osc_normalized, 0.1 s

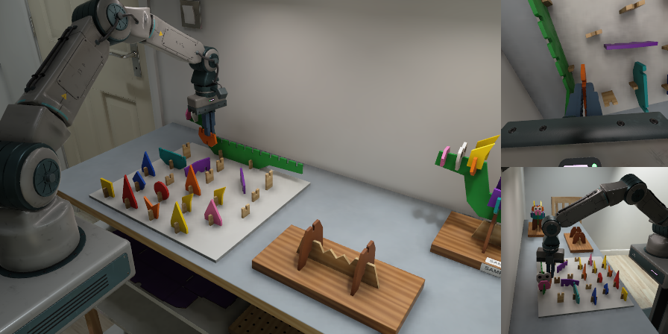R 693 92 108, 0 -1 -100, -96 26 -1, 5. Base. Camera -261 -702 653, 73 49 -48, 55 -83 -2

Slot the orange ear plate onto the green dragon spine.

[0.002, 0.006, 0.151, 0.000, -0.003, 0.013, 1.00, 0.000, 0.000, 0.000]
